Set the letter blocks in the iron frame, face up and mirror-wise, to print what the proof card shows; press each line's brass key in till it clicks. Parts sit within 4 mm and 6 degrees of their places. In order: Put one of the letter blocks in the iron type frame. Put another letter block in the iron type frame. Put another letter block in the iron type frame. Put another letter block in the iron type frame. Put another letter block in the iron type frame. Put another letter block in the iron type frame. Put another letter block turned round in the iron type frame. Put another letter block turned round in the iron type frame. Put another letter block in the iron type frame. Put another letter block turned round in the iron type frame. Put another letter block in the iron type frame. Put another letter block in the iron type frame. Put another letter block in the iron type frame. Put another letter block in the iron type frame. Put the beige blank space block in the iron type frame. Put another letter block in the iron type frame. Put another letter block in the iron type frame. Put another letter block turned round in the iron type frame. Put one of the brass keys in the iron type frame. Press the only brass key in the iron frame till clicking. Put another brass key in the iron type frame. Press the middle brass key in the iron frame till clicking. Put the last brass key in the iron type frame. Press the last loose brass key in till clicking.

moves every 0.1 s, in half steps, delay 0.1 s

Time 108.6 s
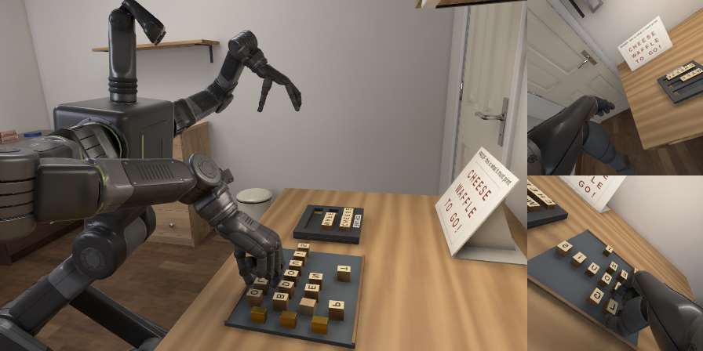C516 R494596394500600500596500472017t515524624i515570626m506544574r490540566l478539559e425530337 L512534539500600500401500515096t515512623i521394624m504394625r487393622l472396602e457527602

hold
Rt501504499i501495498
R498496501t501509498i501490497m500500498r500500498l501500498
R498484501t501510497i501489497m500500497r500500497
R501468502t501514496i502486496l501501497
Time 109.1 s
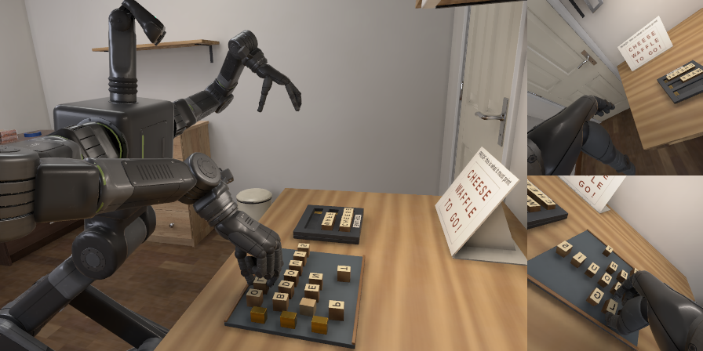C516 R494595394500600500596500472010t515529624i515563625m506544572r490540565l479539558e425530337 L512534539500600500401500515096t515512623i521394624m504394625r487393622l472396602e457527602

R506452508t502518494i503483494m500500497r500500497
R513446523t501516495i502484495m500500497r500500497l500500498
R530456550498502501500t501514496i502486495m500500497r500500497l500500498e575450529
R547474577t501513497i502487496m500500497r500500497l500500498e615442548
R559488598t501512497i502488496m500500497r500500497l500501498e638442568
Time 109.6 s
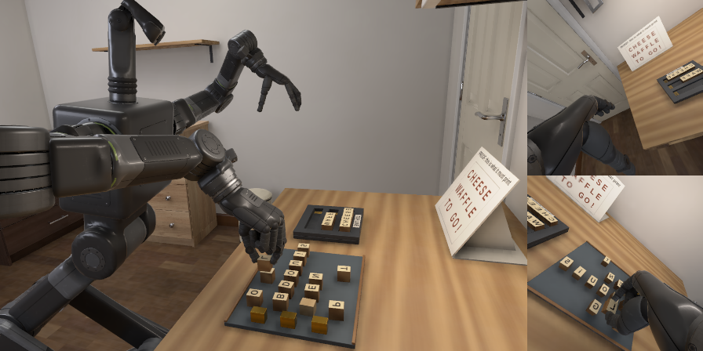C516 R498586400500600500596500472009t515529624i515563625m506544568r491540561l479540555e430525339 L512534539500600500401500515096t515512623i521394624m504394625r487393622l472396602e457527602

R562496604t501512497i502489497m500500497l500501498
R562498604502502499500t501511497i502490497m500500497r500501498l500501498
R561498602t501510498i501491498m500500497l500501498
R558498601t501509498m500501498r499501499
R559498603i501492498m500501498r499501499
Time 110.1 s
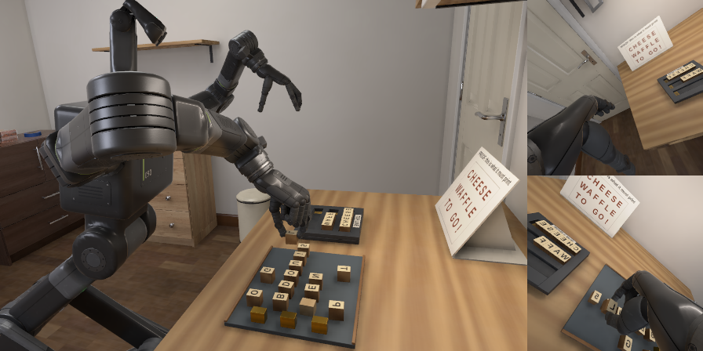C516 R514585426500600500596500471010t515529624i515563626m506544563r491541557l478542551e464515361 L512534539500600500401500515096t515512623i521394624m504394625r487393622l472396602e457527602

R558498601500502500500t500507498i501492498m500501499e579488602
R561498602t500505499i501494499m500500501r500502499
R560496600t500504499i500495499m500499502r500501501l500499501
R558500601i501496499m500499503r500500502l501499502
R559498598501502497500t500503500i500497499m500499504r500499503l501499503
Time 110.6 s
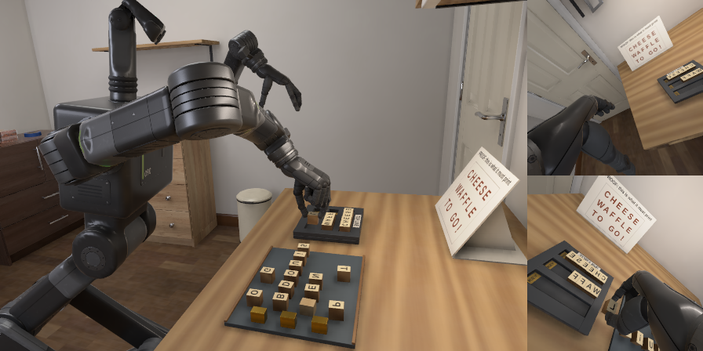C516 R527585447499600500595501470010t515529624i515564626m506544564r490542557l478541552e478514380 L512534539500600500401500515096t515512623i521394624m504394625r487393622l472396602e457527602

R559498598t500502500m500500504r500499503l501499503
R552500588i500497499m500500504r500500503l500499503
R542504575
R531510552i500498499m500500502r500500502
R519512531501502497500m500500502l500500501
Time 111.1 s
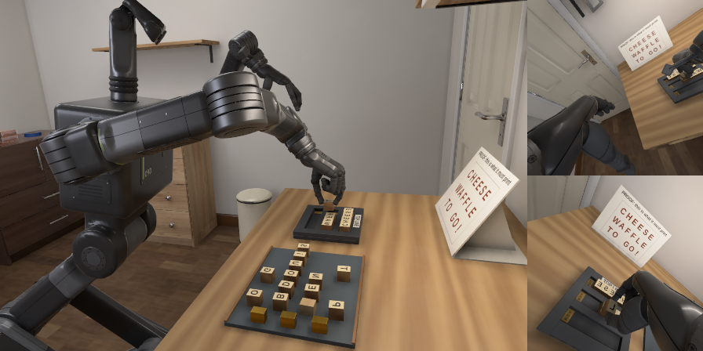C516 R540587469500600500595500469011t515528625i515564625m507544569r490541562l478540556e488519405 L512534539500600500401500515096t515512623i521394624m504394625r487393622l472396602e457526602

R508510512t501504499i501496499m500500501
R502502504t501507498i501493499m500500499r500500499l500500499
Rt501510497i501490498m500500497r500500497l501501498
Rt501510497i502489497m500500497
Rt501509498i502490497m500500497r500500497l501501498
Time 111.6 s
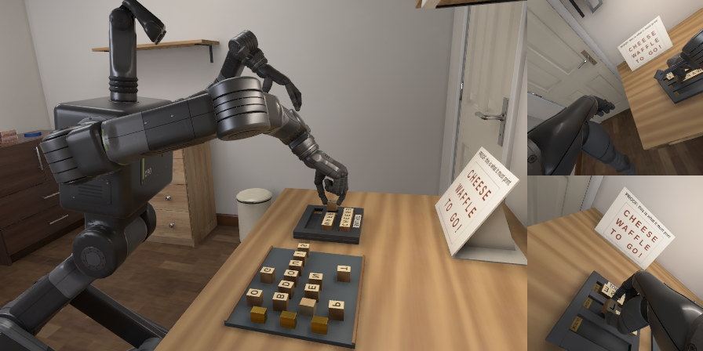C516 R541588471500600500595500468009t515529624i515564626m507544568r490541560l479541555e488520407 L512534539500600500401500515096t515512623i521394624m504394625r487393622l472396602e457526602

Rt500507498i501492497m500500497r500501497l500500498
Ri500493498l500500498
R496496497m500501498l500501498
Rt501511497i501490497r499501499
Rt502512497i502488497m500501498r499501499
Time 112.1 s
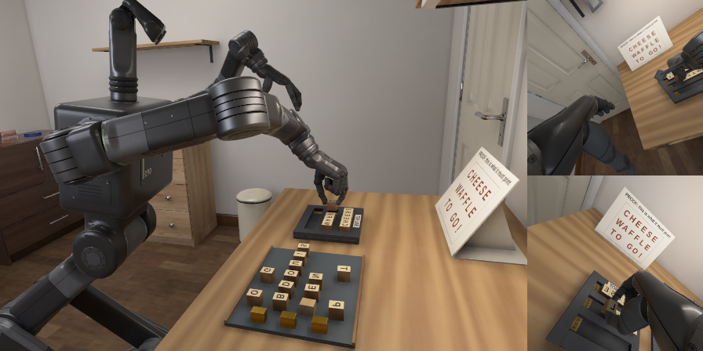C516 R541588471500600500595500468010t515529624i515564625m507544564r490542557l479542552e488520407 L512534539500600500401500515096t515512623i521394624m504394625r487393622l472396602e457526602

Rl500500499
Rr500501499
Rt501511497
R497506499t500509498i501490497
R497518499t500508498i501491497
R497528499i501492498
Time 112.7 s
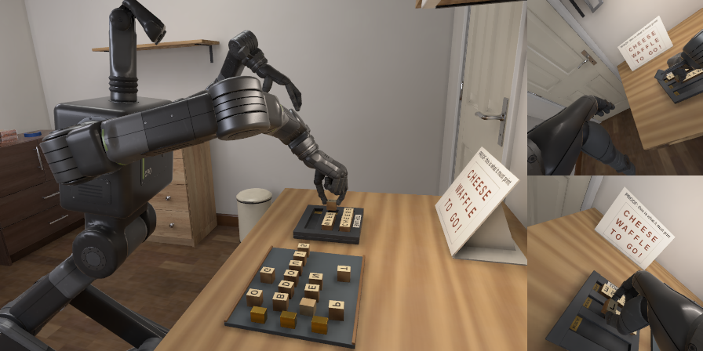C516 R541589471501600500595499468010t515529624i515563625m507545563r490543556l478542551e488520407 L512534539500600500401500515096t515512623i521394624m504394625r487393622l472396602e457526602

R499530498t501508498i501493498
R497522495500498500500i501492498
R497514493
R494506492t500504499i500496499
Rt499500500i500501500
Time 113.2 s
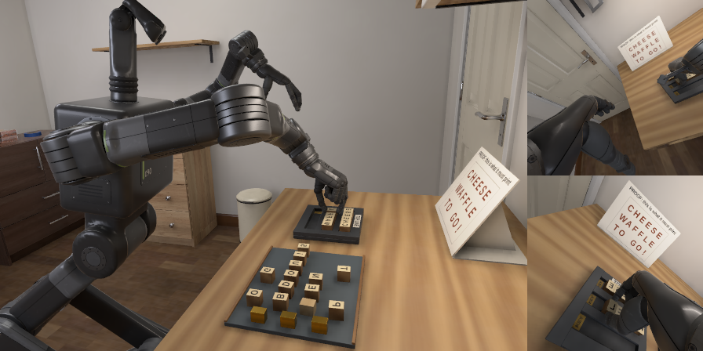C516 R541594470500600500595500469010t515529624i515564625m507545563r490543556l478542551e489523407 L512534539500600500401500515096t515512623i521394624m504394625r487393622l472396602e457526602

R496500497t500499500
Rt500498500i500501500
Rt500498500i500502500
Rt500497500i500503500
Rt500498500
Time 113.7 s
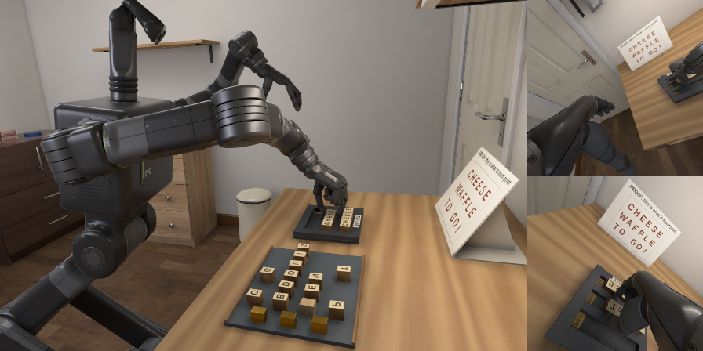C516 R541595470500600500595500469014t515527624i515566626m507545563r490543556l478542551e489523407 L512534539500600500401500515096t515512623i521394624m504394625r487393622l472396602e457526602

R497494499m500499505r500498503l500498504
R497482499i500501500m500499506r500499503l500499503
R496468495t500499500i500502500m500500506l500499503
R492456477m500500502r500498503l500500503
R484456452m500500502r500497504
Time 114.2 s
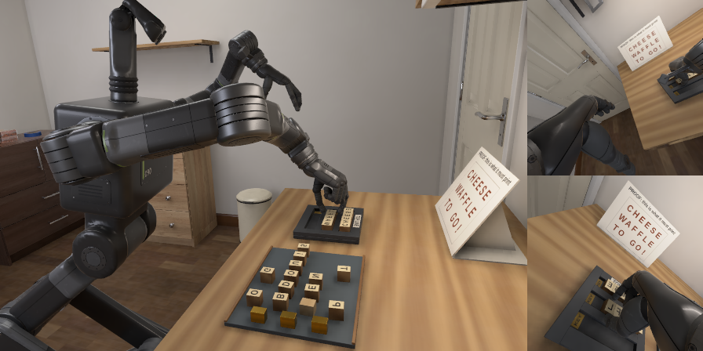C516 R541592470500600500595500469017t515525624i515569626m507544569r490542559l478540554e488521405 L512534539500600500401500515096t515512623i521394624m504394625r487393622l472396602e457526602

R477468418500498500500m499500502r500498504l500501503
R469486395m499501503l501500502
R466496379m500500502r500500502
R464498376500498500500m500500502r500500502
R464498376m500500502l500499501
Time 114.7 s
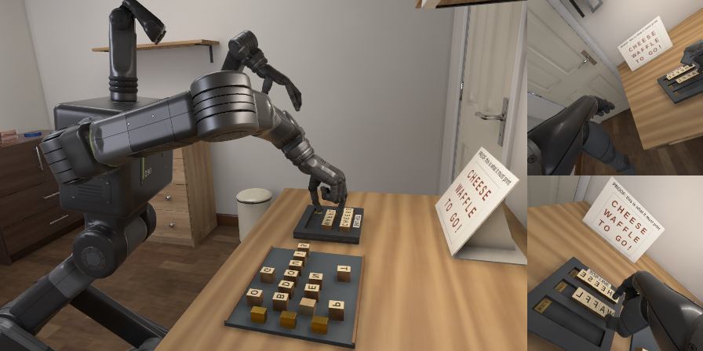C516 R535587449501600500595499470018t515524624i515570626m506544572r490539564l478540558e480517382 L512534539500600500401500515096t515512623i521394624m504394625r487393622l472396602e457527602

R463498378m500500502r500501501
R462498376499498503500m500500502r500501501e425496396
R464496376l501500501
R464498376
R464500376500498500500
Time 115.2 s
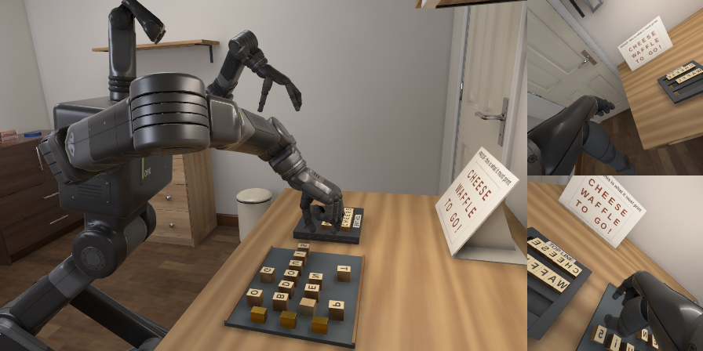C516 R527587421500600500596500472018t515524624i515570626m506544574r490540566l479539559e463517359 L512534539500600500401500515096t515512623i521394624m504394625r487393622l472396602e456526602

R463500374
R463500378500498500500
R466502390500498500500
R472506407
R480514434500498500500
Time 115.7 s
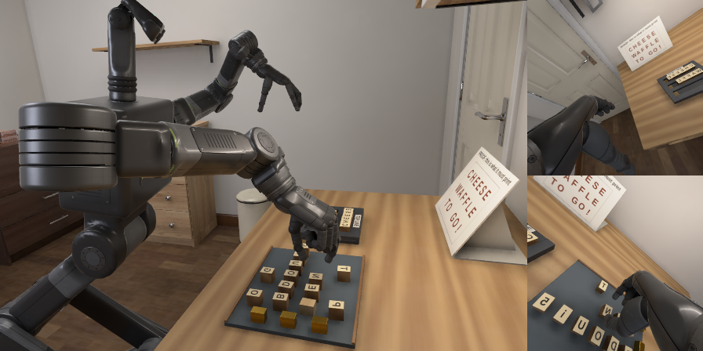C516 R519587396500600500596500473018t515524624i515570626m506544574r490540566l479539559e443522344 L512534539500600500401500515096t515512623i521394624m504394625r487393622l472396602e456526602

R489518461
R494514483
R497506495
hold
hold
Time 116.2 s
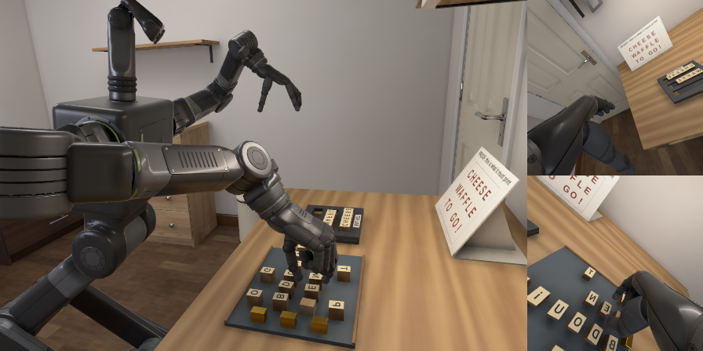C516 R517590386500600500597500474018t515524624i515570626m506544574r490540566l479539559e435526340 L512534539500600500401500515096t515512623i521394624m504394625r487393622l472396602e457526602

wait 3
R501498502
hold
hold
R498498501
hold
R498500501e503494501
R497512499e505496502
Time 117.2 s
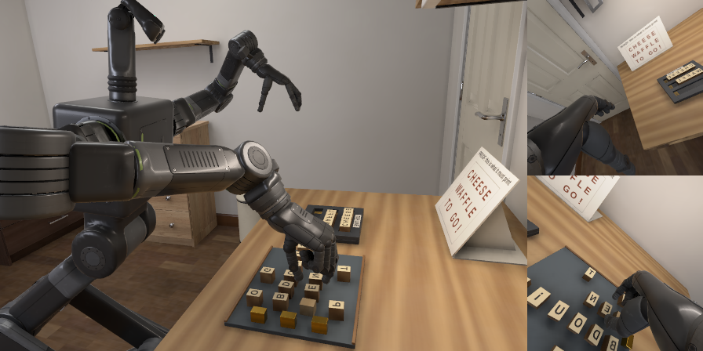C516 R517590387500600500596500474018t515524624i515570626m506544574r490540566l479539559e435526340 L512534539500600500401500515096t515512623i521394624m504394625r487393622l472396602e457526602

R497524499
R497530499
R497522499
R497512499
hold
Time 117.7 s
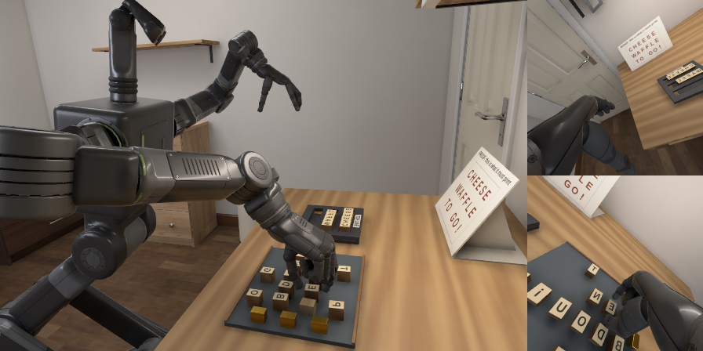C516 R517595386500600500597500474018t515524624i515570626m506544574r490540566l479539559e436527340 L512534539500600500401500515096t515512623i521394624m504394625r487393622l472396602e457527602

hold
Rt501502500i500496500
Rt501504500i500494500
Rt500504500i500494500
Rt500504500
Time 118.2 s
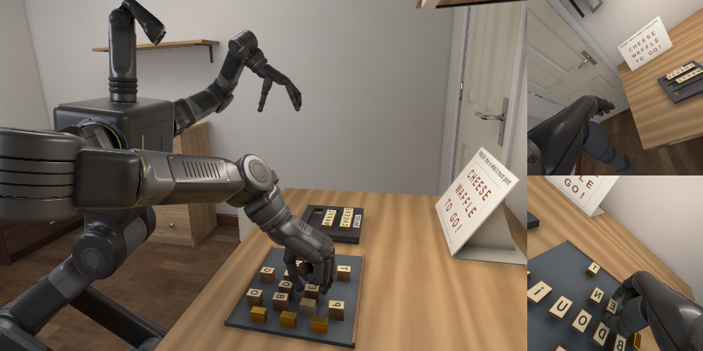C516 R516596386500600500597500474012t515527624i515566626m506544574r490540566l479539559e436527340 L512534539500600500401500515096t515512623i521394624m504394625r487393622l472396602e457527602

Rt500504499i500494498
Rt501513496i502485495m500500497r500500498l500500498
R500496500t502521493i504478492r500500497
R500484500t502520494i503481493m500500497l501500497
R499468503i503481493m500500497r500500497
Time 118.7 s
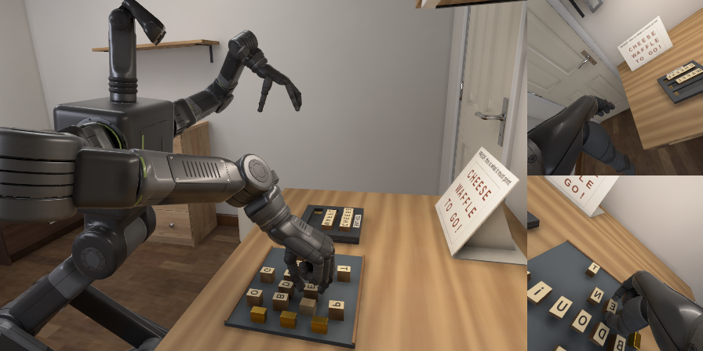C516 R517595386500600500596500474009t515529624i516563625m506544571r490540564l479540557e436526340 L512534539500600500401500515096t515512623i521394624m504394625r487393622l472396602e457527602

R501450513m500500497r500500497l501501498
R506444528t502517494i503483494m500500497l500500498
R517454560498502501500t502516495i503484495m500500497r500500497l500500498
R524474590t501515496i502486496m500500497l500500498e584462547
R531492614t501514496m500500497r500501497l500501498e604464562
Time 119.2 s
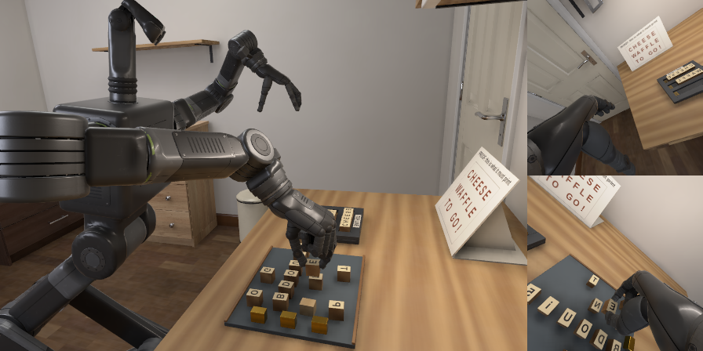C516 R519585396500600500596500473009t515529624i516563625m507544567r490540560l479540554e443521344 L512534539500600500401500515096t515512623i521394624m504394625r487393622l472396602e457527602

R533498619500502500500t501513497i502486496m500500497l500501498e604468571
R534498621t501511497i502488496m500500497r500501498l500501498
R532498620t501510498i502489497m500501498r500501498
R531496618502502499500t501509498i501491497l500501499
R531498618t501508498i501492498r499501499
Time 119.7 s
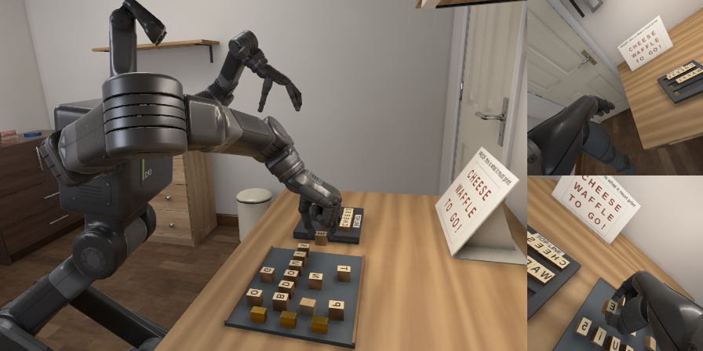C516 R527585424499600500596500472010t515529624i516563625m507545563r490541557l478541551e467516363 L512534539500600500401500515096t515512623i521394624m504394625r487393622l472396602e457527602

R533498617t501508498i501493498r499501499
R532498615499502498500r500502499e567496606
R532498615e559494612
R531498618e551498615
R531498618502502499500e545508616
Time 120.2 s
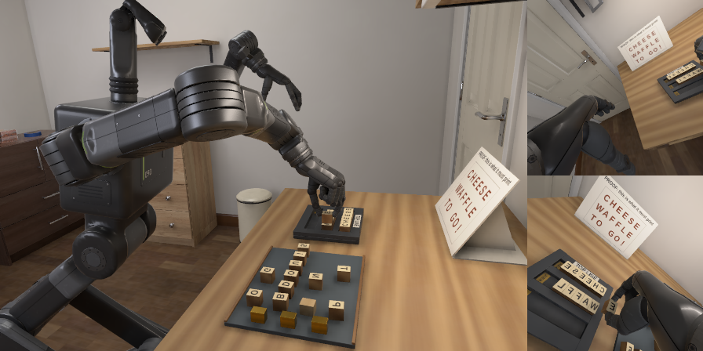C516 R535585448500600499595500470010t515529624i516563625m507545563r490543556l478542551e480515382 L512534539500600500401500515096t515512623i521394624m504394625r487393622l472396602e457527602

R531498614e537514613
R528500604502502499500e528518604
R524504588e521520592
R514510559e514524564
R508512536501502497500e511526541
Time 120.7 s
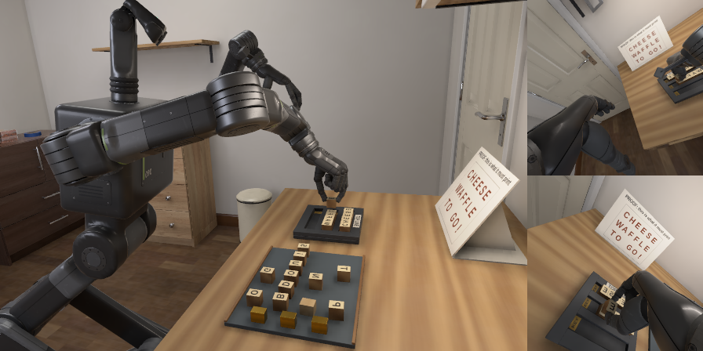C516 R542587474500600500595500469010t515529624i516563625m507545563r490543556l478542551e488519410 L512534539500600500401500515096t515512623i521394624m504394625r487393622l472396602e457527602

R504510514e507522519
R500504504e504514509
R499498498500500500500
hold
hold
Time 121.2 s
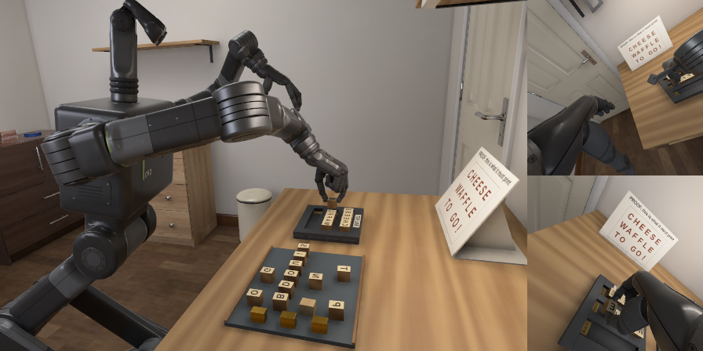C516 R543588476500600500595500468010t515529624i516563625m507545563r490543556l478542551e489522412 L512534539500600500401500515096t515512623i521394624m504394625r487393622l472396602e457527602

R497498499
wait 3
R498498496
hold
hold
R498510496
R498522496500498500500
R498530496
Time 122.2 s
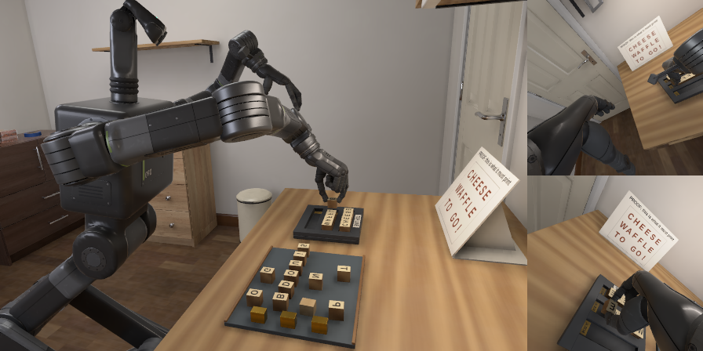C516 R543589476500600500595500468010t515529624i516563625m507545563r490543556l478542551e489522412 L512534539500600500401500515096t515512623i521394624m504394625r487393622l472396602e457527602

R498526496
R497518495
R495510494t501506498i501494498
R495504494t500502500i500498500
R494500496t500499500i500501500
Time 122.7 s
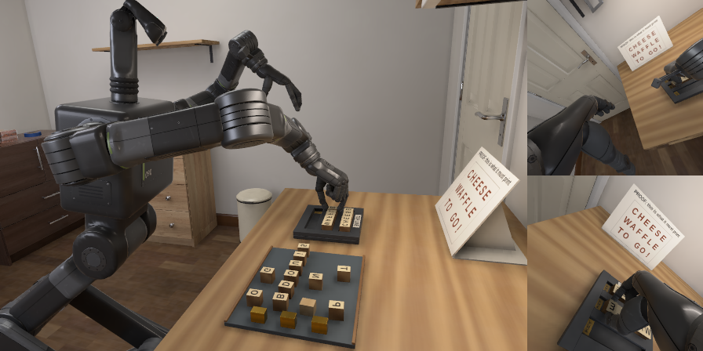C516 R543594475500600500595500469010t515529624i516563625m507545563r490543556l478542551e490525411 L512534539500600500401500515096t515512623i521394624m504394625r487393622l472396602e457527602

Rt500498500i500501500
Rt500498500i500501500
Rt500497500i500502500
Rt500498500
hold
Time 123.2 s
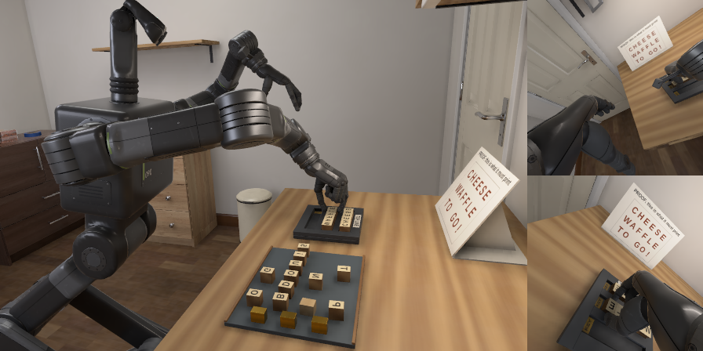C516 R542595475500600500595500469015t516526624i515566626m507545563r490543556l478542551e490525411 L512534539500600500401500515096t515512623i521394624m504394625r487393622l472396602e457527602

Ri500502500m500499504r500499502l500499501
R499496498m500498507r500498506l501498505
R499482498m500498508r500498504l500499503
R497468495t500499500i500501500m500500506r500497504l501498505
R495458476r500498504l500499504
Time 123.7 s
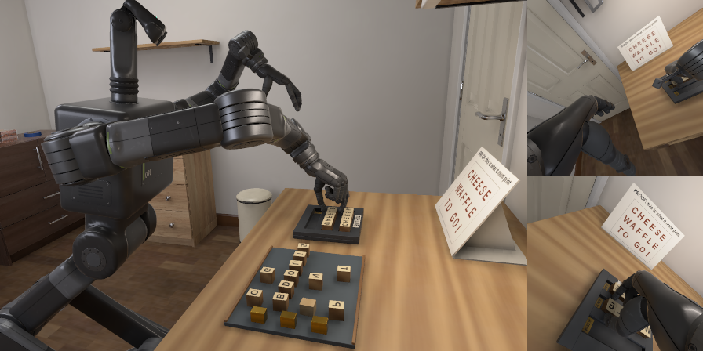C516 R542593475500600500595500469016t515525624i515569626m507543570r490541560l478540555e490524410 L512534539500600500401500515096t515512623i521394624m504394625r487393622l472396602e457527602

R491458453500498500500m500500502
R489470419m499500502
R486484394500496500500r500500502l501500501
R486496376
R485498373r500501501
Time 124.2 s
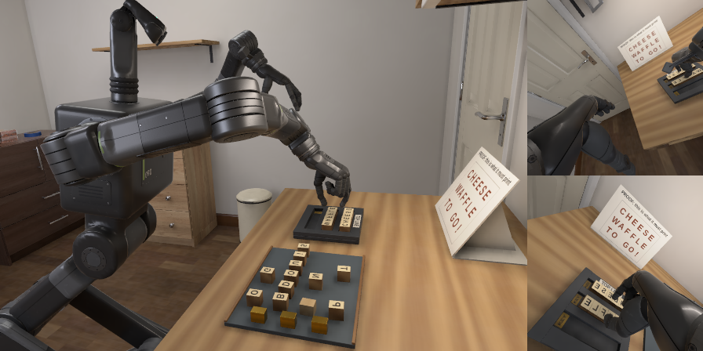C516 R540587459500600500596500471017t515524624i516570626m506543574r490539565l479539559e485519392 L512534539500600500401500515096t515512623i521394624m504394625r487393622l472396602e457527602

R485498373500498500500r500501501l500500501
R482498372500496500500
R485498373
R485498373
R485498373500498500500e427502410
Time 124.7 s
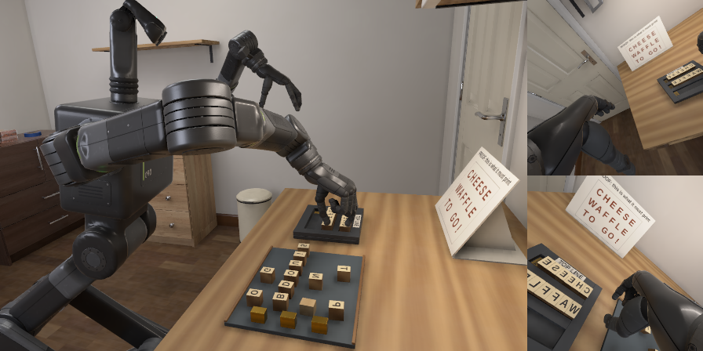C516 R537587430501600500596499473017t515524624i516570626m506543574r490540566l479539560e472520367 L512534539500600500401500515096t515512623i521394624m504394625r487393622l472396602e457527602

R485498377500496500500
R485502388
R486508405
R491516434499498503500
R494520459
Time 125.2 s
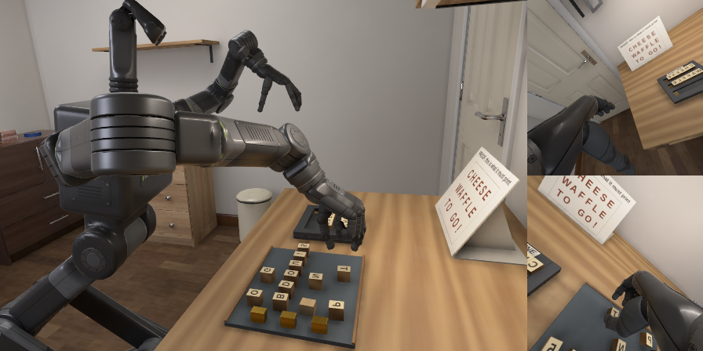C516 R534587406501600500597499474017t515524624i516570626m506543574r490540566l479539560e459521354 L512534539500600500401500515096t515512623i521394624m504394625r487393622l472396602e457527602

R499514483500498500500
hold
hold
hold
R497496499
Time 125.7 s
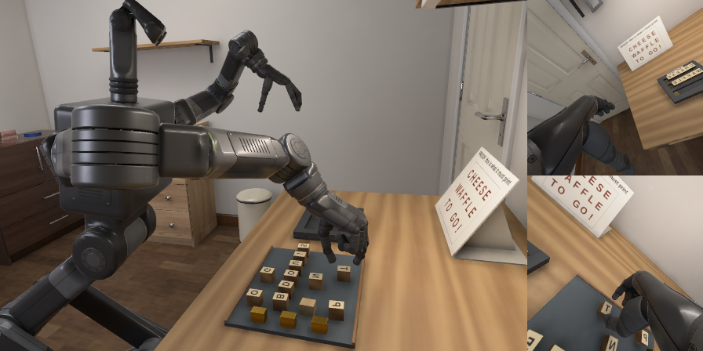C516 R534590401500600500597500476017t515524624i516570626m506543574r490540566l479539560e456523351 L512534539500600500401500515096t515512623i521394624m504394625r487393622l472396602e457527602

R497504499
R497518499500502500500
R496528502
R496526502
R498516501
R497506499
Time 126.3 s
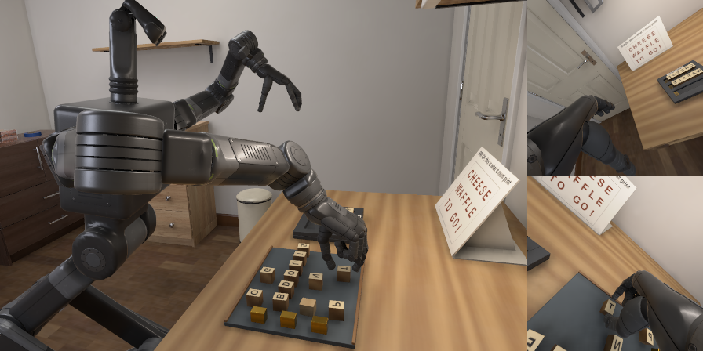C516 R534595401500600500597500475017t515524624i516570626m506543574r490540566l479539560e457526351 L512534539500600500401500515096t515512623i521394624m504394625r487393622l472396602e457527602

hold
hold
Rt500504501i500494500
hold
Rt500504500
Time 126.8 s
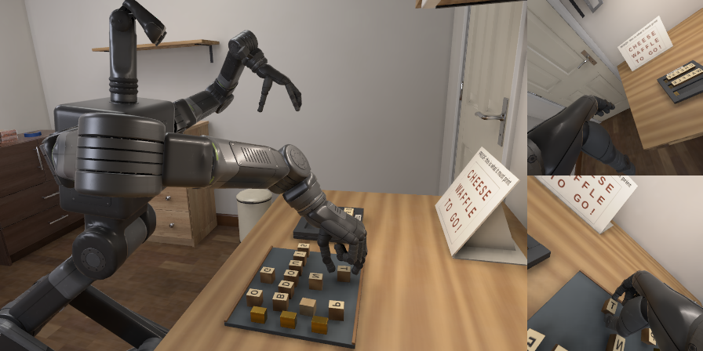C516 R534596401500600500597500475013t515527625i516566626m506543574r490540566l479539560e457526351 L512534539500600500401500515096t515512623i521394624m504394625r487393622l472396602e457527602

Rt500504499i500496499
R499490498t500508498i501491498m500500499r500500498l500500498
R499478498t500511497i501488496m501500497r500500497
R498460505l501500497
R494446516500502500500i501490497m500500497r500500497l501501497
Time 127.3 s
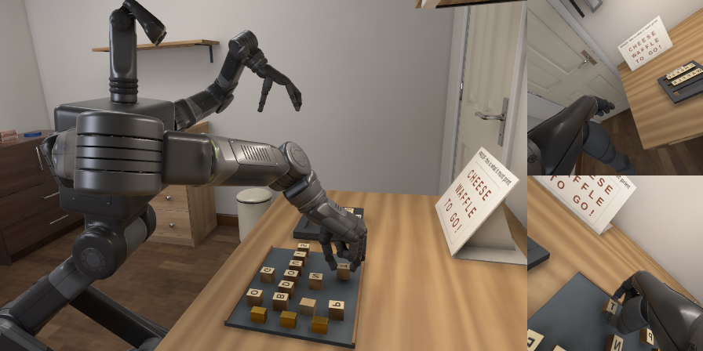C516 R534593401500600500597500475009t515529624i515563625m507543571r491540563l479539558e456524351 L512534539500600500401500515096t515512623i521394624m504394625r487393622l472396602e457527602

R491446542i501491498m500500497r500500497e516468521
R485464573500504500500t501511497m500500497l500500498e534468535
R482482599m500500497r499500497l500500498e553474552
R480494613500504500500t501509498m500500497l500500498e563480563
R479498616t501506499i501492498m500500497r500501497l500501498
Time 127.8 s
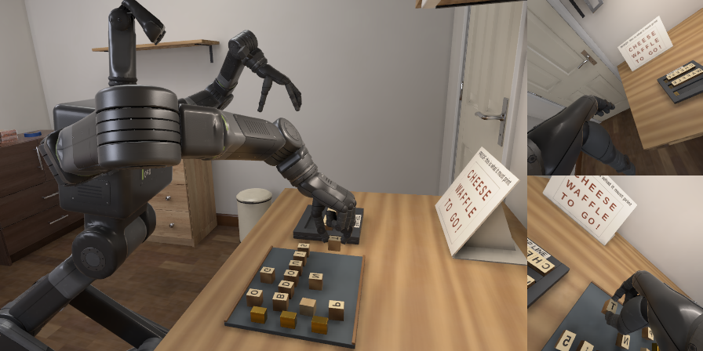C516 R531585418500600500596500472009t515529624i515564626m507543567r490540559l479540554e464518360 L512534539500600500401500515096t515512623i521394624m504394625r487393622l472396602e457527602

R479496616500504500500t501505499i501493498r500501498l500501498
R478498614t501505499i501495498m500501499r500502499
R478498614500504500500t500504499i500496499m500501501r500501501l500500501
R481502606t500503499i501497499m500500502r500500502
R482504594t500507498i501493498
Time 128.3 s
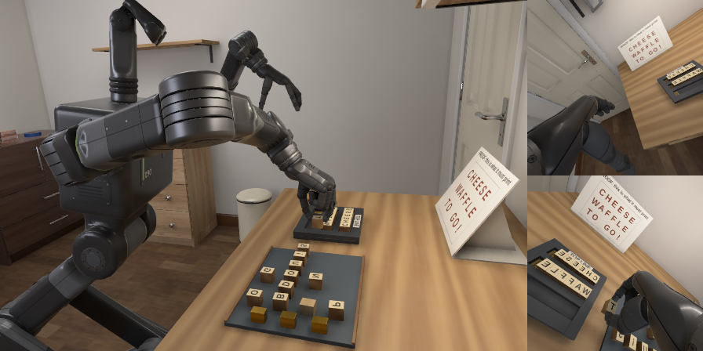C516 R527585444500600500595500470011t515528624i515564625m507544566r490542559l478541553e478516379 L512534539500600500401500515096t515512623i521394624m504394625r487393622l472396602e457527602

R487508572500502500500t500508498i501491498m499500500r500501500
R489512547t501511497i502490497m500501498r500501498l500501499
R494512525502502499500t501513497i502487496l500501498
R495506509t501512497i502488496m500501498r499501498
Ri501489497m500500498r499501498l500500498
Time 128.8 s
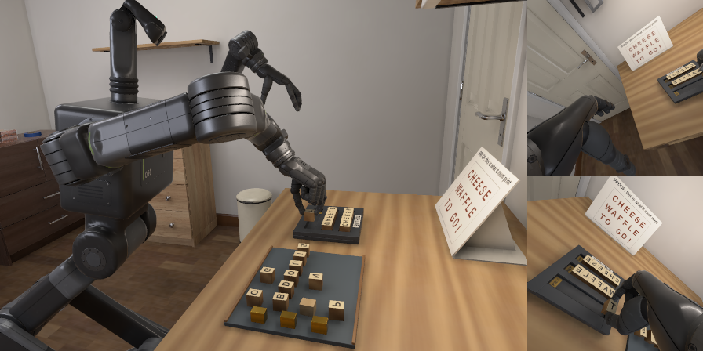C516 R525588456500600500595500468010t515529624i516563625m507545565r490542557l478542552e483518389 L512534539500600500401500515096t515512623i521394624m504394625r487393622l472396602e457527602

Rt501511497m500500498
hold
Rt501510498i501490497
Rt501509498i501491497
R499506498t501508498i501492498
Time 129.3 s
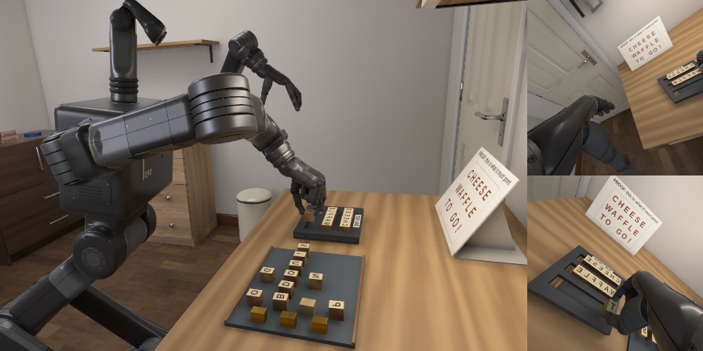C516 R525588456500600500595500469010t515529624i515563625m507545563r490543556l478541551e483518389 L512534539500600500401500515096t515512623i521394624m504394625r487393622l472396602e457527602

R499518498t501508498
R499528498
R499528498i501492498
R498522496t501507498m500500501
R497514493i501493498r500500501l501500501
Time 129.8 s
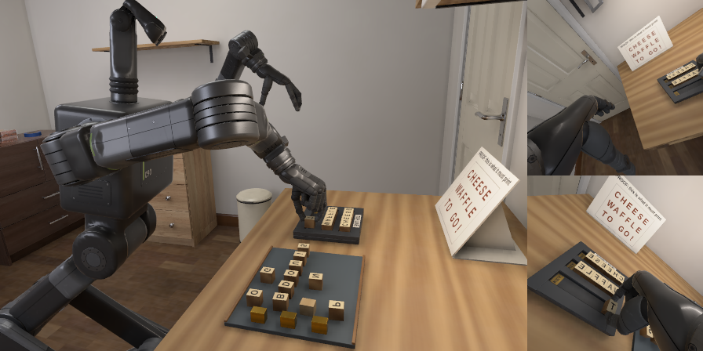C516 R525593455500600500595500469010t515529624i515563625m507545563r490543556l478541551e484521389 L512534539500600500401500515096t515512623i521394624m504394625r487393622l472396602e457527602

R495508494t500503499i500496499
Rt499500500i500499500m500500499r500500499l499500500
R495500498t500499500i500501500m500500499r500500499l500500499
Rt500498500i500502500
Rt500498500i500502500
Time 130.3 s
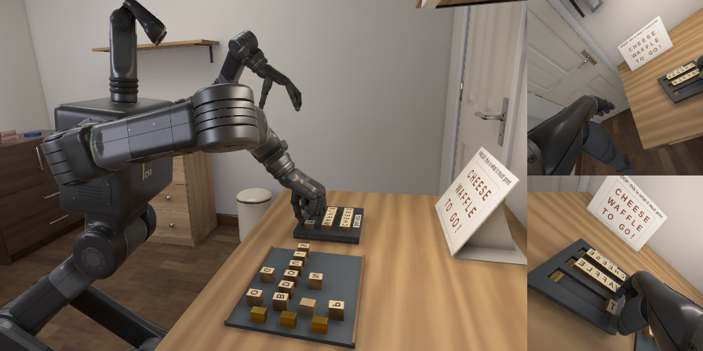C516 R525595455500600500595500469013t515527624i515566626m507545562r490543556l478541551e484522389 L512534539500600500401500515096t515512623i521394624m504394625r487393622l472396602e457527602

Rt500497500i500502500
Rt500498500i500502500
Ri500502500m500499503r500499502l500499501
R499496498m500499506r500497503l500499503
R499484498m500500507r500498506l501497504
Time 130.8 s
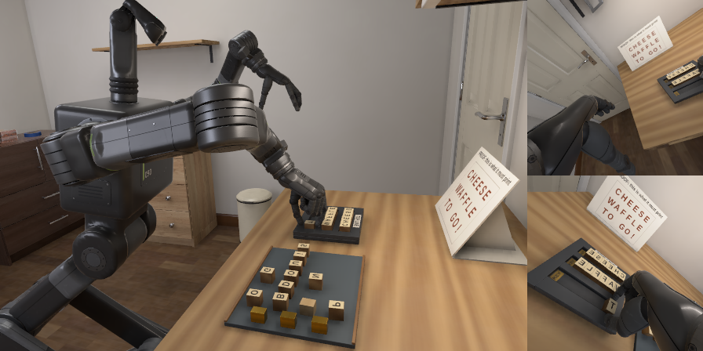C516 R524595455500600500595500469016t515525624i515568626m507544564r490542557l478541551e484522389 L512534539500600500401500515096t515512623i521394624m504394625r487393622l472396602e457527602

R497470495t500499500i500501500m500500506l501499506
R493458481i500501500m500500505r500500503l501500504
R486458460500502500500m500499504r500500502l501500503
R478468429m499500502r500500502e463476435
R471484405m499500502r500500502l500500502e451480419
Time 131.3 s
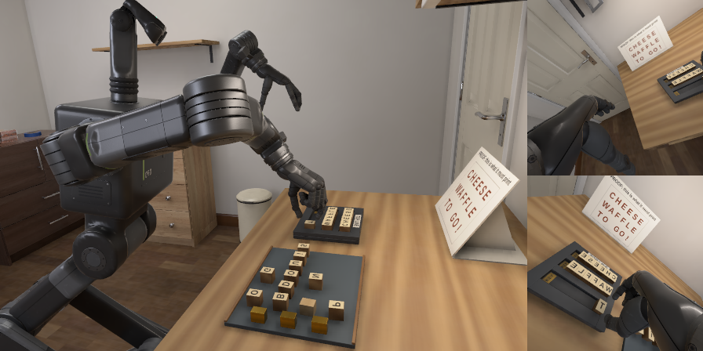C516 R523587448500600500595500468017t515524624i515570626m507543573r490540563l479539558e480517382 L512534539500600500401500515096t515512623i521394624m504394625r487393622l472396602e457527602

R468496389r500500502l500500502e438492401
R466498385r500500502
R466498384
R465498388r500500501
R466498385
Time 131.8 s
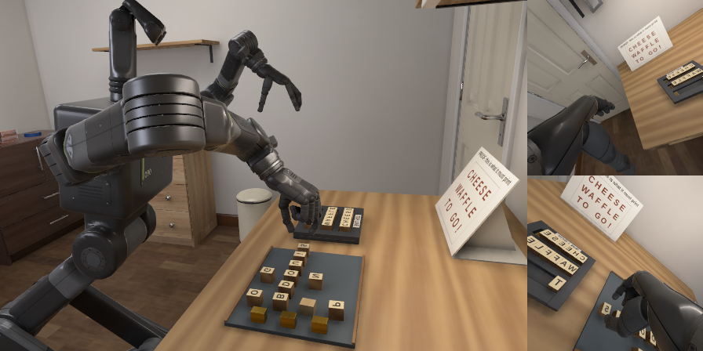C516 R515587423500600500595500468017t515524624i515570626m506543574r490540566l479539560e463517359 L512534539500600500401500515096t515512623i521394624m504394625r487393622l472396602e457527602

R467500387
R470502397
R474508415500502500500e416518447
R482514442
R488518466
